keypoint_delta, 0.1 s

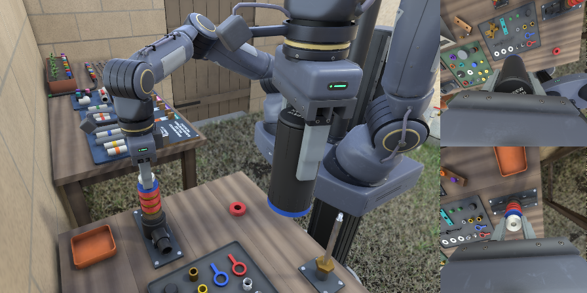R -164 375 483, 0 100 0, -37 0 93, 32. L 95 185 287, 0 100 0, -13 0 99, 57. Base. Camera 556, 0 52 85, 100 0 0

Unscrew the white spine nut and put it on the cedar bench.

R500500500496500536505500465 L500500500501499490499499510 B500500500
